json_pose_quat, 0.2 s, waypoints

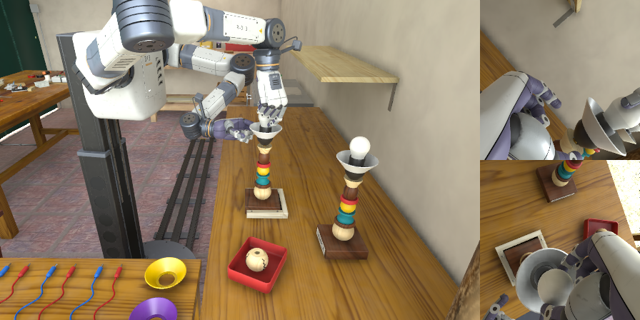R 527 -167 305, -33 38 -86, 57 -65 -50, 25, tips 15 18 124, 15 72 125, 7 45 63, -10 43 56, -22 42 51. L 480 -117 234, 71 -70 0, -70 -71 0, 40, tips 15 -9 124, 15 -85 125, 7 -43 74, -10 -40 66, -21 -39 59. Base. Camera 577 -1014 588, -13 89 -45, 99 15 1
{"right": {"position": [0.527, -0.167, 0.305], "rotation": [0.245, -0.905, -0.337, 0.088], "gripper": 0.025, "thumb": [0.015, 0.018, 0.124], "index": [0.015, 0.072, 0.125], "middle": [0.007, 0.045, 0.063], "ring": [-0.010, 0.043, 0.056], "little": [-0.022, 0.042, 0.051]}, "left": {"position": [0.480, -0.117, 0.234], "rotation": [0.270, 0.655, -0.268, 0.653], "gripper": 0.040, "thumb": [0.015, -0.009, 0.124], "index": [0.015, -0.085, 0.125], "middle": [0.007, -0.043, 0.074], "ring": [-0.010, -0.040, 0.066], "little": [-0.021, -0.039, 0.059]}, "base": [0.000, 0.000, 0.000]}

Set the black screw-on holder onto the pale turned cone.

{"right": {"position": [0.526, -0.167, 0.306], "rotation": [0.260, -0.960, -0.099, 0.028], "gripper": 0.010, "thumb": [0.019, 0.034, 0.121], "index": [0.017, 0.057, 0.122], "little": [-0.021, 0.041, 0.051]}, "left": {"position": [0.480, -0.116, 0.234]}}
